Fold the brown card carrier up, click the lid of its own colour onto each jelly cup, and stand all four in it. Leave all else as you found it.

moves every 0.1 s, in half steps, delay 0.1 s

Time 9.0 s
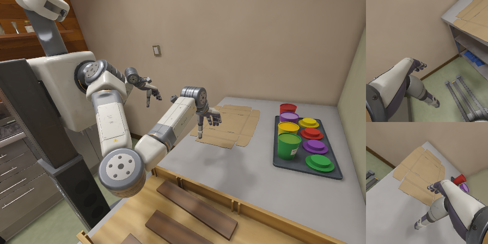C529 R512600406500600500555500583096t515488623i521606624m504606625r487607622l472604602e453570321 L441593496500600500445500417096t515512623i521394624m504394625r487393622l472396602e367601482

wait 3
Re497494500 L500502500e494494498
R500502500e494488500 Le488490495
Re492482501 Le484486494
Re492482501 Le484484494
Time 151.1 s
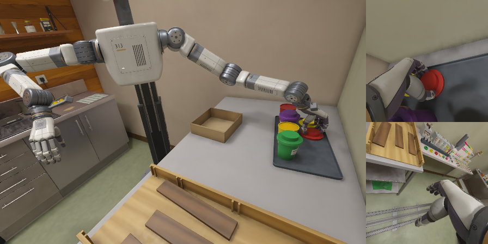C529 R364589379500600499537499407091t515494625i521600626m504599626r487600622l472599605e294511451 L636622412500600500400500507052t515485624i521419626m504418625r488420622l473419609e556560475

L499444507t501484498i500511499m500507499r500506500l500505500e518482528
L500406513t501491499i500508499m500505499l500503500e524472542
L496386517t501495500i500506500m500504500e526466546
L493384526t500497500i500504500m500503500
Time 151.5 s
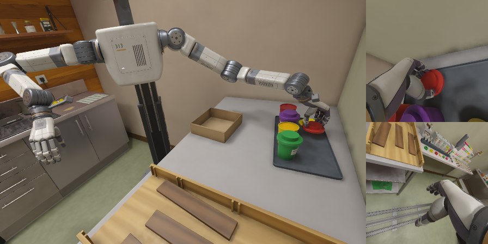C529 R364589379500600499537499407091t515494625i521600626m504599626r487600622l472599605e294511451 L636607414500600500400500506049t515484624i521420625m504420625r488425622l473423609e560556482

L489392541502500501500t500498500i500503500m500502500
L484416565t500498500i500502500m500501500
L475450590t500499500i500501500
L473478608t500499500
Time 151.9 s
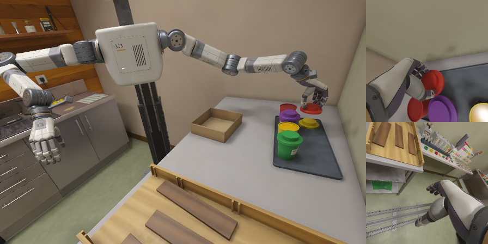C529 R364589379500600499537500407091t515494625i521600626m504599626r487600622l472599605e294511451 L633590425500600500400500507051t515486625i521420625m504420625r488425622l473423609e562551496

L472494618
L476506611t500499500
L478524592t501500500i500501500m501500500
L485530561
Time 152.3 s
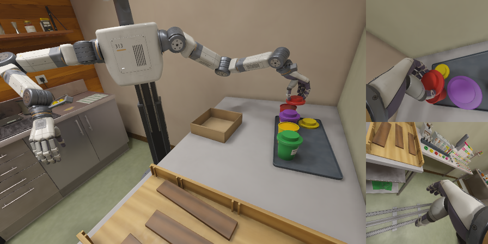C529 R364589379500600499537499407091t515494625i521600626m504599626r487600622l472599605e294511451 L628591446500600500400500507051t515487625i521420625m504420625r488425622l473423609e553558512

L491522532i500500499
L498510511m499500500
Lt499499500
Li500500501
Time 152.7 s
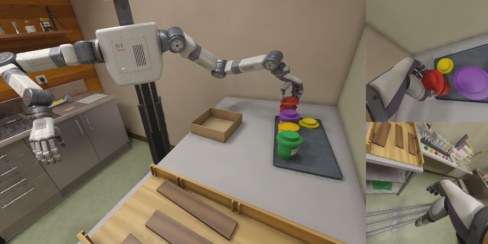C529 R364589379500600499537499407091t515494625i521600626m504599626r487600622l472599605e294511451 L627594450500600500400500506052t516487625i521420625m504420625r488425622l473423609e550559515

hold
hold
L498514499t500499500
L497526500
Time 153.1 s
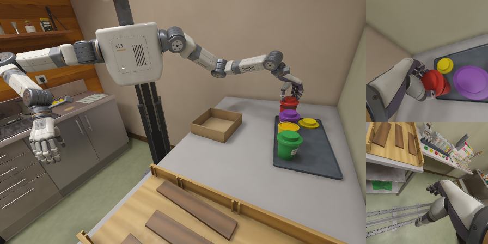C529 R364589379500600499537499407091t515494625i521600626m504599626r487600622l472599605e294511451 L627594450500600500400500506054t515488625i521419626m504419625r488425622l473423609e550560515

L499532502
L499524502t500498500i500502500
L500518500t500496500
L500518500m501502500
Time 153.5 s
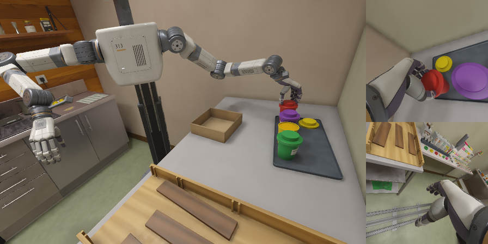C529 R364589379500600499537499407091t515494625i521600626m504599626r487600622l472599605e294511451 L627600450500600500400500506054t515488625i521419626m504419625r488425622l473423609e549561515

L500524500e497502503
L500534500
L499544502
L500554503m500501500
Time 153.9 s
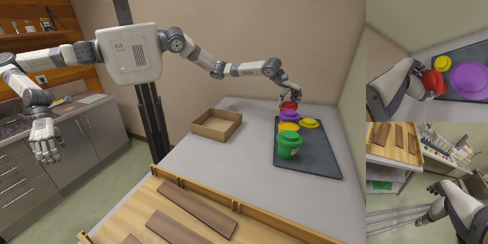C529 R363589380500600499537499407091t515494625i521600626m504599626r487600622l472599605e294511451 L627601449501600499400501507054t515489624i521420626m504420625r488425622l473423609e549561515

L500556503t500495500i500502500
L502554504503498503500t500494500m500502500
L502532504i500503500
L500510506
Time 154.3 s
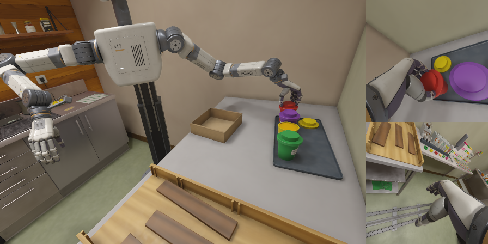C529 R363589380500600499537499407091t515494625i521600626m504599626r487600622l472599605e294511451 L627601449501600499400501506054t514488624i521419625m504419625r488425622l473423609e549562514

L500504506
hold
Lt501495500i500502500m500501500
Lt500496500
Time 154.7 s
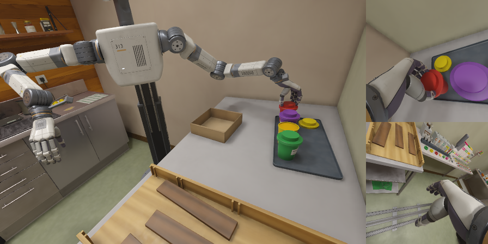C529 R364589379500600499537499407091t515494625i521600626m504599626r487600622l472599605e294511451 L627601450500600500400500506054t515488624i521419626m504419625r488425622l473423609e549562515

Li500502500
L502504501t500498500i500501500m500501500
L499502502t499500500i500501500
L505484497t500502500i500498500m500498500r500498500l500498500
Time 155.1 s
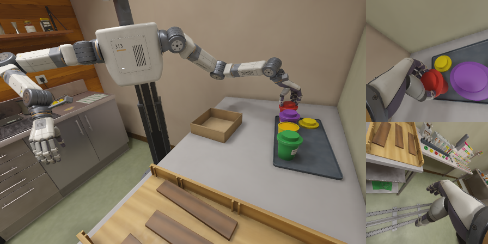C529 R364589379500600499537499407091t515494625i521600626m504599626r487600622l472599605e294511451 L627601450500600500400500506055t515489625i521419626m504419625r488425622l473423609e549562515

L516452490t500504500i500496500m500496500r500495500l500495500
L538440475t500510500i500489500m500490500r500485500l500487500e541464474
L561460457t500518499i500483500m500483500r500483500l500479496
L575496446t500513500i500487500r500483500
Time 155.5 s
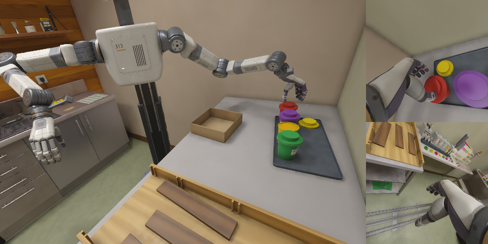C529 R364589379500600499537499407091t515494625i521600626m504599626r487600622l472599605e294511451 L633593446500600500400500506077t515500625i521407626m504408626r487412622l472408608e555556510

L579520442r500488500
L567542452
L549566468l499498499
L530582481
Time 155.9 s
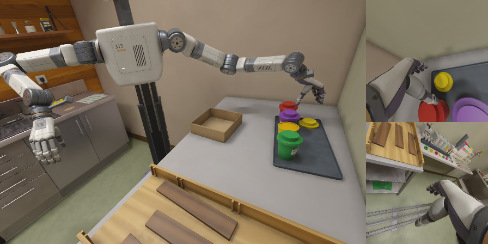C529 R364589379500600499537500407091t515494625i521600626m504599626r487600622l472599605e294511451 L646600436499600501400499506091t515506625i521400626m504400625r487400622l473402606e562552496

L516586487
L508568491
L504540495
L501514498
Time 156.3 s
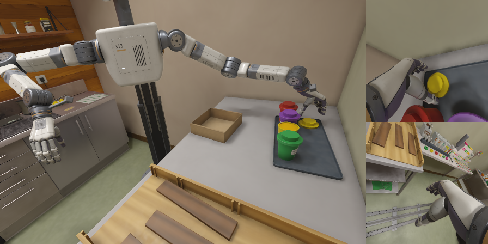C529 R364589379500600499537500407091t515494625i521600626m504599626r487600622l472599605e294511451 L648613434500600500400500506091t515506625i521400626m504400625r487400622l473402606e560555490

hold
hold
hold
L501502498
hold
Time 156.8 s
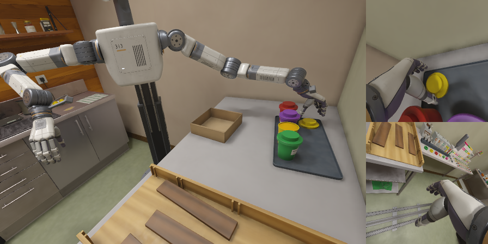C529 R364589379500600499537499407091t515494625i521600626m504599626r487600622l472599605e294511451 L648613435500600500400500506091t515506625i521400626m504400625r487400622l473402606e560555490

hold
L500516500t500495500i500505500m500506500r500505500l500506503
L500532500t500489500i500511500m500512500r500511500l500511504
L498546499m500512500r500511500l500512503
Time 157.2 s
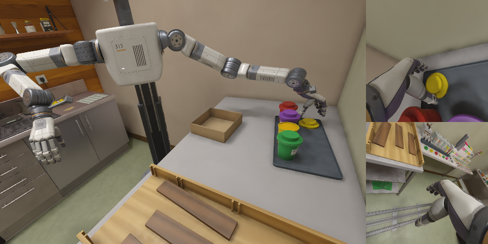C529 R364589379500600499537499407091t515494625i521600626m504599626r487600622l472599605e294511451 L648615435500600500400500506084t515503625i521404626m504404625r487403622l473406607e560556488

L500542500500502500500t500491499i500509499m500512500r500511500l500505501
L500528500t500490500i500509500m500505500r500509500l499499499
L500510500t500496500i500504500m500505500r500505500l499497498
Lt500496500i500504500m500503500r500503500l499496498
